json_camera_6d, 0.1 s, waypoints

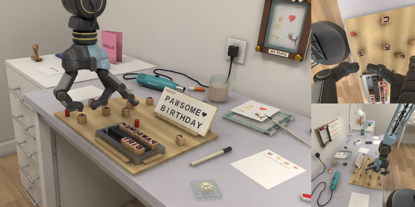R -182 13 833, -5 93 38, 88 -14 46, 18, tips 0 -22 158, 30 125 157, 0 19 161, -30 124 157. Base. Camera 399, 5 -92 -38
{"arm": {"position": [-0.182, 0.013, 0.833], "rotation": [-0.477, -0.354, 0.804, 0.877, -0.138, 0.460], "gripper": 0.018, "thumb": [0.000, -0.022, 0.158], "index": [0.030, 0.125, 0.157], "middle": [0.000, 0.019, 0.161], "ring": [-0.030, 0.124, 0.157]}, "base": [0.000, 0.000, 0.000]}

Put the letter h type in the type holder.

{"arm": {"position": [-0.200, 0.013, 0.853], "rotation": [-0.806, -0.265, 0.530, 0.590, -0.272, 0.761], "gripper": 0.018, "thumb": [0.000, -0.021, 0.158], "index": [0.030, 0.124, 0.157], "middle": [0.000, 0.020, 0.160], "ring": [-0.030, 0.125, 0.157]}, "base": [-0.001, 0.000, 0.000]}
